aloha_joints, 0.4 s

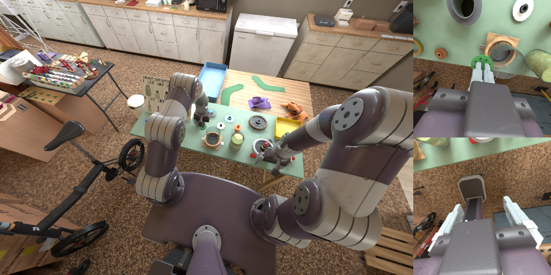R joints 4 6 29 130 1 15 -5, 301 -205 296, 0 0 -100, 0 -100 0, 94. L joints 0 49 22 78 0 30 1, 515 189 185, 1 0 -100, 0 -100 0, 7. Torso joints 938. Base. Camera 7 18 937, 48 14 -87, 27 -96 0
[-0.002, 0.857, 0.386, 1.359, -0.006, 0.525, 0.011, 0.07, 0.070, 0.096, 0.500, 2.277, 0.013, 0.262, -0.083, 1.00, 0.938, 0.000, 0.000, 0.000]

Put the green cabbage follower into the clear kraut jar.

[-0.205, 0.821, 0.357, 1.352, 0.000, 0.605, 0.207, 0.00, 0.070, 0.095, 0.501, 2.278, 0.015, 0.261, -0.085, 1.00, 0.938, 0.000, 0.000, 0.000]
